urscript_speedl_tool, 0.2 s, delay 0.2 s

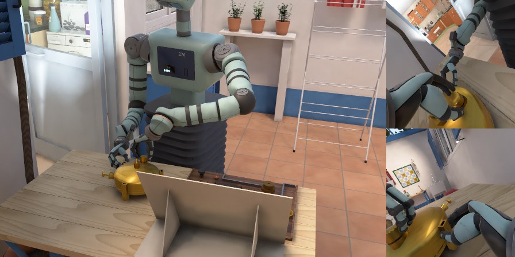R -251 751 1368, 57 36 -74, -79 0 -61, 14, tips 12 25 105, 17 51 105, 4 52 105. L -170 698 1342, 1 100 0, 91 -1 -42, 35, tips 13 -15 104, 20 -63 105, 5 -63 105. Base. Camera 805, 1 39 92, 100 -3 0

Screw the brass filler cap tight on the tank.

speedl(in_tool([0.000, 0.000, 0.000, 0.00, 0.00, 0.00]), a=5) # right
rq_move(254) # right
set_thumb([0.000, 0.000, 0.000]) # right
set_index([0.000, 0.000, 0.000]) # right
set_middle([0.000, 0.000, 0.000]) # right
speedl(in_tool([0.002, 0.001, -0.003, 0.01, -0.02, -0.16]), a=5) # left
rq_move(143) # left
set_thumb([0.000, 0.000, 0.000]) # left
set_index([0.000, 0.000, 0.000]) # left
set_middle([0.000, 0.000, 0.000]) # left
set_base([0.000, 0.000, 0.00])
